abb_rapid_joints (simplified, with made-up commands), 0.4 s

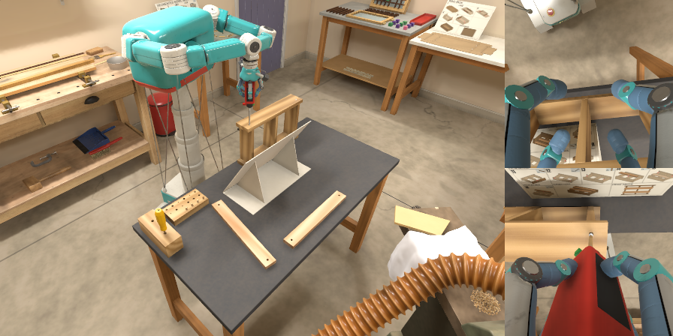R joints 91 39 -74 79 -82 92 29, 513 -128 393, -1 1 -100, -87 -49 0, 35, tips 0 -22 122, 22 0 121, 0 26 122, -26 0 122. L joints 64 38 -60 113 76 -99 15, 378 116 281, 0 -1 -100, -38 92 -1, 56, tips 0 35 123, 34 0 123, 0 -35 123, -35 0 123. Torso joints 593. Base. Camera 1122 -1200 1033, -37 67 -65, 87 49 1
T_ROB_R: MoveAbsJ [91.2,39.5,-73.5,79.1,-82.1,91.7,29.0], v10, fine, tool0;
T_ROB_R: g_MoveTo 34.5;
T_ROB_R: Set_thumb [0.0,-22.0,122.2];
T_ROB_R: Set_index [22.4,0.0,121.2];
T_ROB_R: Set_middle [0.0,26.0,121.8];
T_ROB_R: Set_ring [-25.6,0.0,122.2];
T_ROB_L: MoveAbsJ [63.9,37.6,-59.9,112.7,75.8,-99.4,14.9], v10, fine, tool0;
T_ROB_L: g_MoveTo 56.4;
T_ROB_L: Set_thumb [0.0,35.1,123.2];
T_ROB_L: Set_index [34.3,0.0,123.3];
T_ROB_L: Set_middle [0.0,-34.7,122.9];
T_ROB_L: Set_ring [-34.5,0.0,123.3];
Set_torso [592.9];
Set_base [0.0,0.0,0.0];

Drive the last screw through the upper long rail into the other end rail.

T_ROB_R: MoveAbsJ [89.8,39.1,-74.4,78.9,-82.6,90.8,29.0], v30, fine, tool0;
T_ROB_R: g_MoveTo 19.5;
T_ROB_R: Set_thumb [0.0,11.6,98.7];
T_ROB_R: Set_index [-19.4,1.0,86.6];
T_ROB_R: Set_middle [0.0,-19.1,86.8];
T_ROB_R: Set_ring [19.4,1.0,86.4];
T_ROB_L: MoveAbsJ [64.0,37.5,-59.9,112.3,75.9,-99.4,14.6], v10, fine, tool0;
T_ROB_L: g_MoveTo 56.6;
T_ROB_L: Set_thumb [0.0,35.2,122.7];
T_ROB_L: Set_index [34.7,0.0,123.4];
T_ROB_L: Set_middle [0.0,-34.9,123.2];
T_ROB_L: Set_ring [-34.9,0.0,123.4];
